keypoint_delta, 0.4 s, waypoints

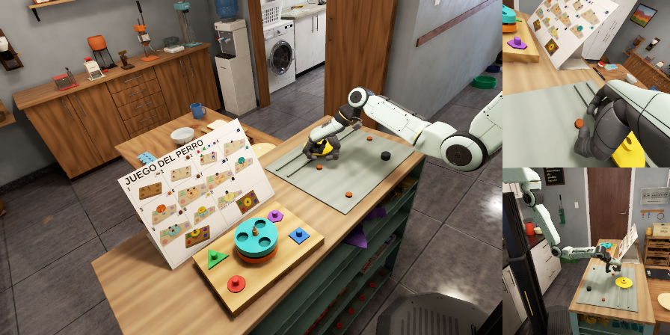R 181 645 865, -4 99 -12, -96 0 26, 17, tips 22 31 128, 23 81 130, 8 53 89, -14 48 80. Base. Camera 1590, -8 59 80, 99 13 0

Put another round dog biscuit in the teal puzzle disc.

R500502500505499500497499502t500500501i500499500m500500501r500500500 B500500500
